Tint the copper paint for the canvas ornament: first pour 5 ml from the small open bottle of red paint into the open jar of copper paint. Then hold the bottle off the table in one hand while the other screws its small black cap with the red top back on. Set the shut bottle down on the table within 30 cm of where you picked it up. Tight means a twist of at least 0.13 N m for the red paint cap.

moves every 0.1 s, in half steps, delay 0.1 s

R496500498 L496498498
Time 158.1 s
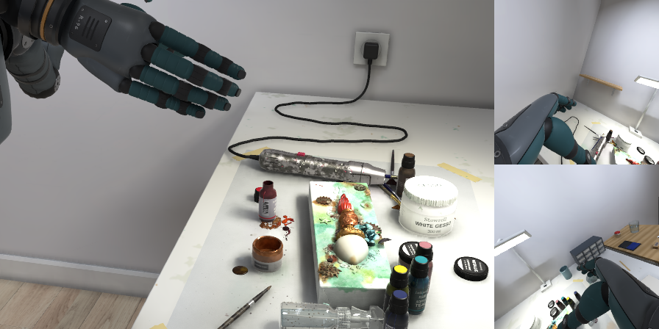C526 R488546405575548545552499415096t515488623i521606624m504606625r487607622l472604602e416545346 L465551549569549446429529436096t515512623i521394624m504394625r487393622l472396602e395599549

R496504498 L496502498
R498514499e500514500 L498512499e500514500
R498526499e502528501 L498526499e502528501
R498538499e500540500 L498538499e500540500
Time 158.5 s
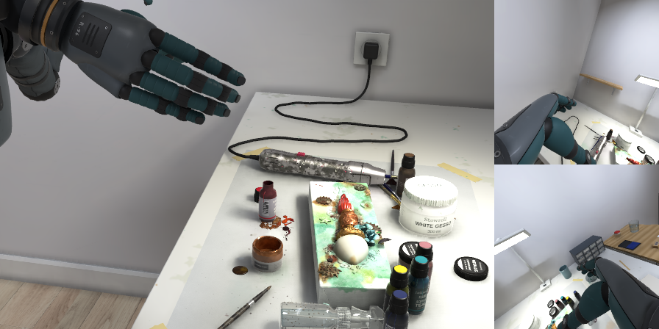C526 R488548405575548545552499415096t515488623i521606624m504606625r487607622l472604602e416546346 L465553549569549446429529436096t515512623i521394624m504394625r487393622l472396602e395600549

R496548498e500546500 L498548499e498548495
R496550498e499546497 L496550498e497550494
R498542499e500542500 L496542498e499544497
R498538499e500540500 L496538498e500540500
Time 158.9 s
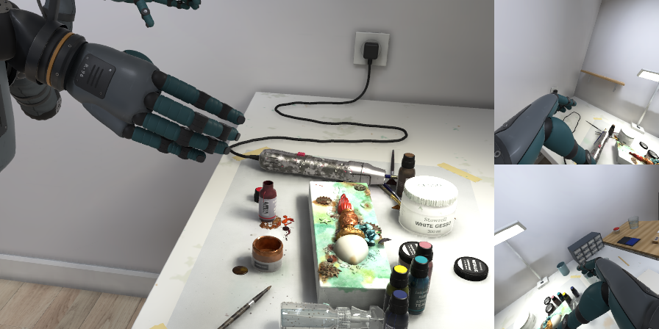C526 R488559405575548545552499415096t515488623i521606624m504606625r487607622l472604602e416555346 L465564549569549446429529436096t515512623i521394624m504394625r487393622l472396602e395610548

R496538498e500540500 L498538499e500538500
R496536498e500538500 L498536499e501536503
R498538499e500540500 L498538499e501538503
R498542499e500542500 L496540498e500542500
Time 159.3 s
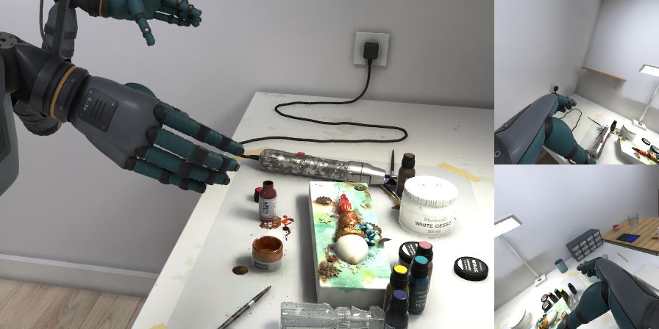C526 R488567405575548545552499415096t515488623i521606624m504606625r487607622l472604602e416564346 L465573549569549446429529436096t515512623i521394624m504394625r487393622l472396602e395619548

R498540499e500542500 L496540498e500542500
R497538496e500542500 L498538499e502540501
R496538498e500540500 L498536499e501538503
R498534499e500538500 L498532499e502534505
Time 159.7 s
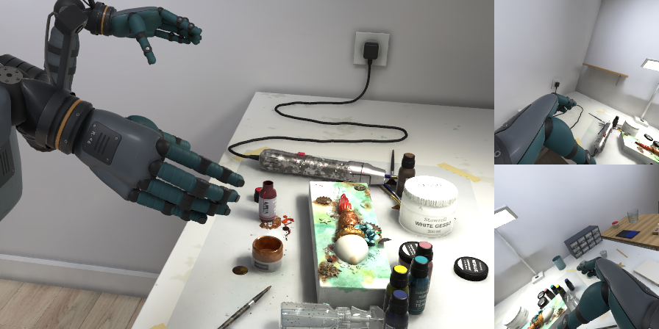C526 R488576405575548545552499415096t515488623i521606624m504606625r487607622l472604602e416573346 L465582549569549446429529436096t515512623i521394624m504394625r487393622l472396602e395628548

R498524499e502532501 L498524499e502528508
R498510499 Le502514505
L496502498
hold
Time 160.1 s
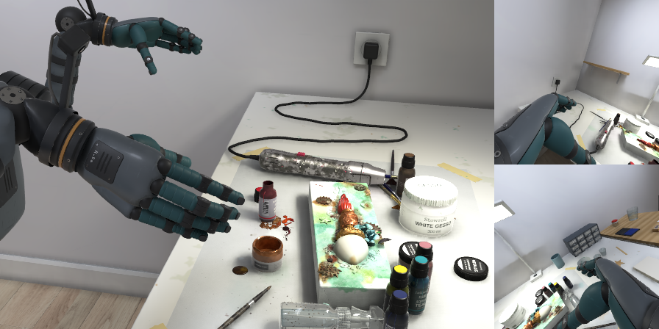C526 R488580405575548545552499415096t515488623i521606624m504606625r487607622l472604602e416580346 L465586550569549446429529436096t515512623i521394624m504394625r487393622l472396602e396633549

hold
hold
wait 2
Ri501500500m501500500r500484501l500495502
Ri502500500r500456492l502471507
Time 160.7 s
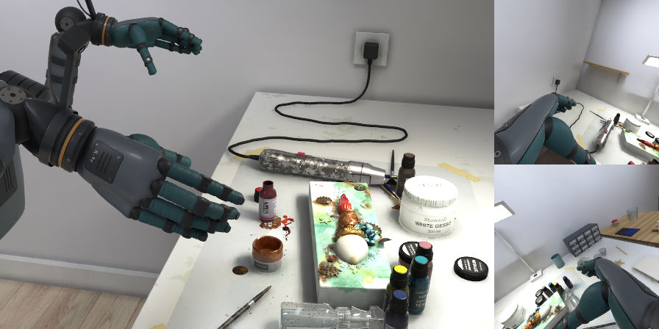C526 R488581405575548545552499415096t515488623i521606624m504606625r487607622l472604602e416579346 L465586549569549446429529436096t515512623i521394624m504394625r487393622l472396602e395633549

Ri502500500m502500500r502439465l506443491
Rr503454448l507443463
Rl504469455
Rr501497482l500493469
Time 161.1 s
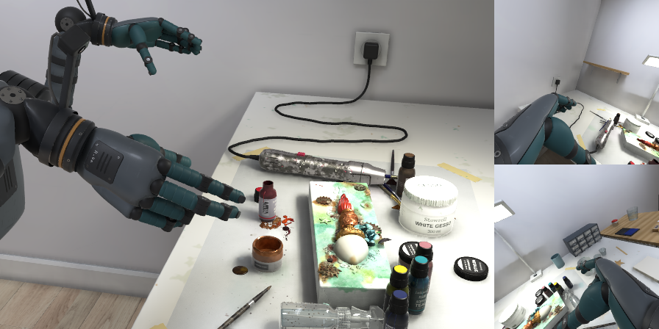C526 R488581405575548545552499415096t515488623i523605624m506606625r489542588l478545592e416579346 L465586549569549446429529436096t515512623i521394624m504394625r487393622l472396602e395633549

Rl500500490
Rt500501500i500495501m500498500r500501496l501501495
R498504508t500507501i500490501m500493500r500501496
R499510522t500511501i500486501m500488500
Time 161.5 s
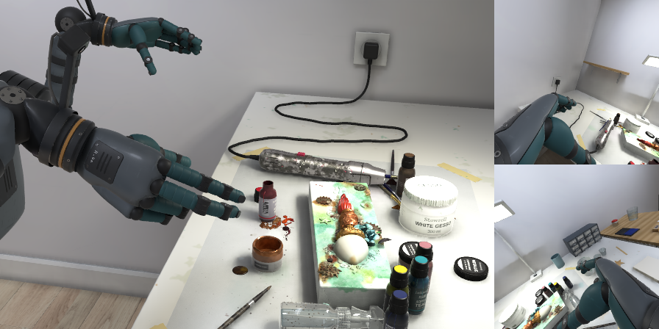C526 R488581405575548545552499415096t515488623i523604625m506606625r490540569l479538561e416579346 L465586549569549446429529436096t515512623i521394624m504394625r487393622l472396602e395633549

R503522545501498498500t500515501i501488500m500488500
R506532565t500512500i501496500m500488500
R508536579502498496500t500505500i500497500m500495500
R508538583504496497500t500502500i500499500m501500500
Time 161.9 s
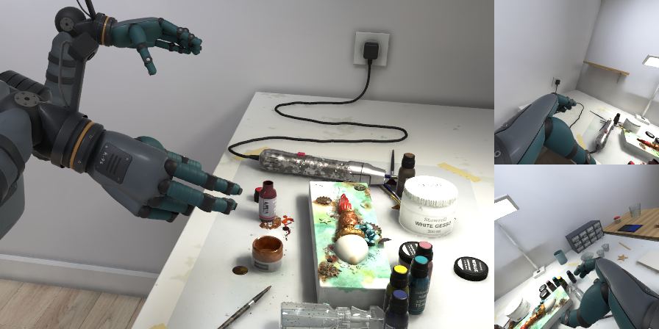C526 R489585414575547546553499415071t515504624i524589626m506591625r490540566l479539559e425579352 L464586549569549446429529436096t515512623i521394624m504394625r487393622l472396602e395633549

R508542583504496497500t500506500i500496500m500499500r500500499e563498565
R509544582502496496500t500501500i500501500m500499500r499500500e553480571
R509544582501496498500t500505500i500498500m500496500r500500499e544464575
R510544580503496499500t500498500i500501500m500498500r500500501e536460581
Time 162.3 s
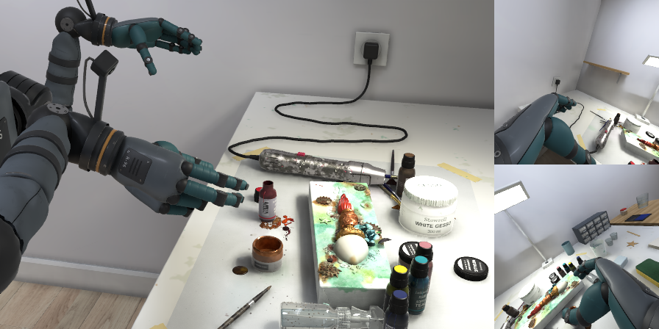C526 R491594433575545549555499417065t515508624i524587626m506589625r490540566l479539559e439578366 L465586549569549446429529436096t515512623i521394624m504394625r487393622l472396602e395634549

R512548579504496497500i500499500m500499500e535474580
R514550576504494497500e534504577
R513554573504494497500e532528571
R514558568505494496500
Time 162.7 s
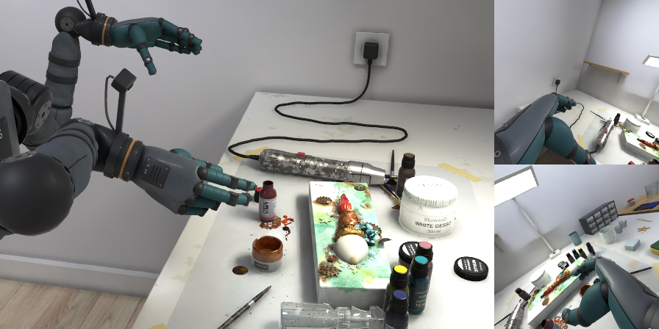C526 R494605452574542552558500418065t515507624i524587626m506587625r490540567l479539559e447573384 L464586550569549446429529436096t515512623i521394624m504394625r487393622l472396602e395633549

R515556558503494495500r500500499
R514554546503494495500
R512542529504494497500i500501500
R509528514503496499500
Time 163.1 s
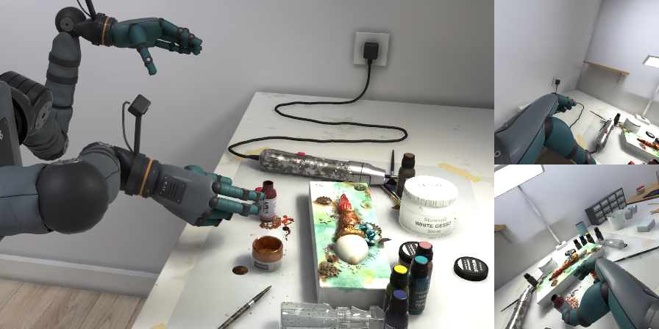C526 R498617465573539556561500421065t515507624i524587626m506587625r490540566l479539559e452582397 L465586550569549446429529436096t515512623i521394624m504394625r487393622l472396602e395633549

R503514504501498498500
hold
hold
hold
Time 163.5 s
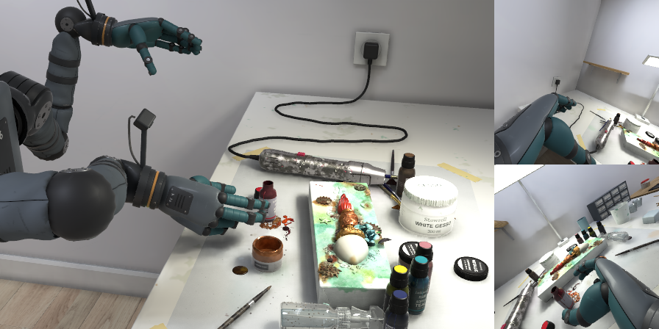C526 R499622467572537558563500422066t515507624i524588626m506587625r490540566l479539559e452585398 L465586549569549446429529436096t515512623i521394624m504394625r487393622l472396602e395633549

hold
hold
R497498496
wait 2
R496498498
hold
R500500500t500504500i500497500m500496500
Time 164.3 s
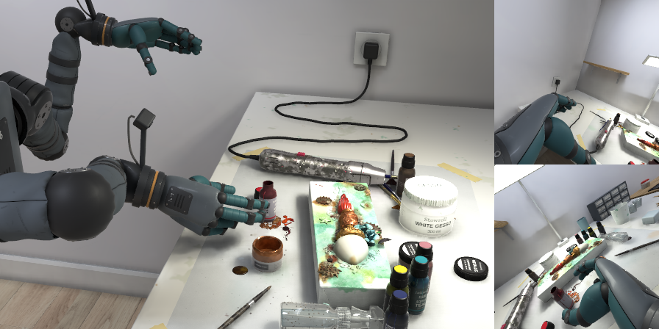C526 R499621467572537558563500422066t515507624i524588626m506587625r490540566l479539559e452585398 L465586549569549446429529436096t515512623i521394624m504394625r487393622l472396602e395634549

R506502506t500505500i500496500m500495500
R512506511t500505500i500496500m500495500e503526506
R520510518t500504500i500496500m500495500e504540509
R525514520t500504500i500496500m500495500e503536515
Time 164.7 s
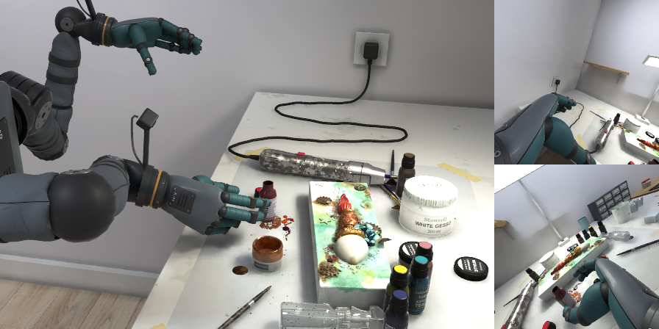C526 R501622469572537558563500422057t515511624i524584626m506582625r490540566l479539559e453587399 L464586550569549446429529436096t515512623i521394624m504394625r487393622l472396602e395633549

R525514522t500504500i500495500m500495500
R521512520t500504500i500495500m500495500
R518510517t500504500i500495500m500495500
R515508510t500504500i500494500m500495500
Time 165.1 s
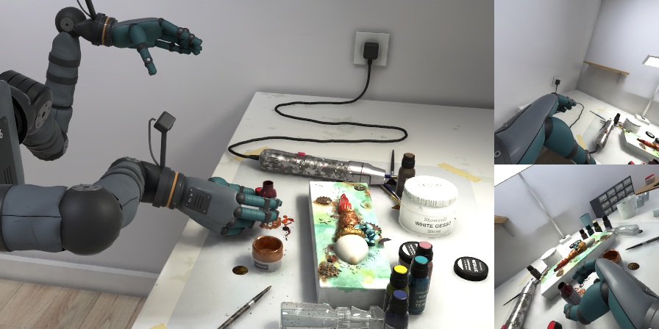C526 R507625473572537558563500422047t515516624i524578626m506576625r490540566l479539559e453592403 L465586550569549446429529436096t515512623i521394624m504394625r487393622l472396602e395633549

R508504506t500504500i500494500m500495500
R503502504t500504500i500494500m500495500
Rt500504500i500494500m500495500
Rt500504500i500494500m500495500
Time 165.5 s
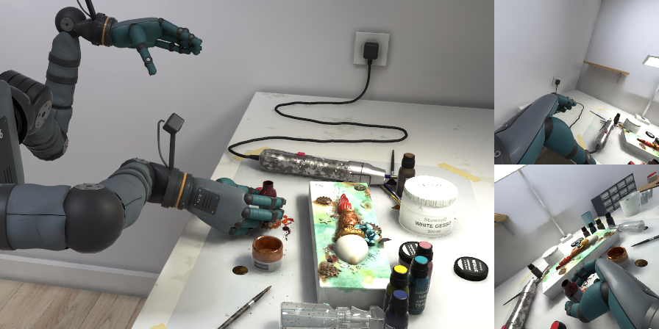C526 R509627475572537558563500422035t515520624i524571626m506570625r490540566l479539559e453593405 L465586549569549446429529436096t515512623i521394624m504394625r487393622l472396602e395633549

Rt500504500i500494500m500495500
Rt500505500i500494500m500495500
Rt500502500i500494500m500497500
Rt500504499i500497499m500498499
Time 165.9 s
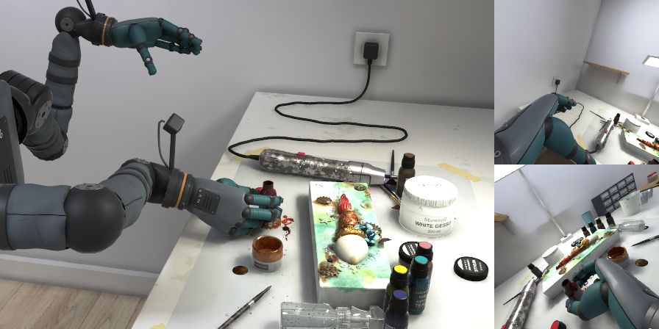C526 R509627476572537558563500422025t515524625i524564626m506564626r490540566l479539559e453593405 L465586549569549446429529436096t515512623i521394624m504394625r487393622l472396602e395633549

Rt501517495i499493497m500493496r500500498l500500499
Rt502529490i498488495m499488494r500500497l500500497
Rt503533487i497485494m499485493r500500497
Rt503532488r500500497l501501497
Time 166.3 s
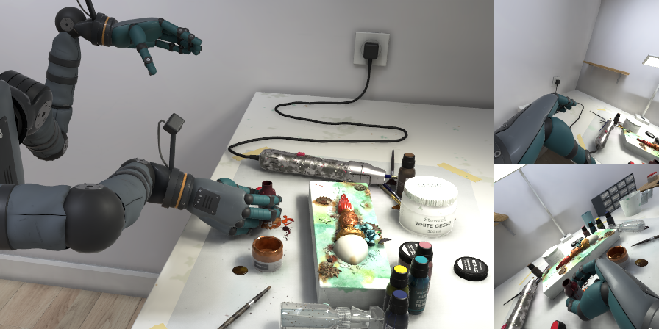C526 R509627476572537558563500422021t516526624i524562625m506563625r490540564l479539558e453593405 L465586549569549446429529436096t515512623i521394624m504394625r487393622l472396602e395633549

Rm499484493r500500497
Ri498485494r500500497l501501498
Rr500500497l500500498
hold
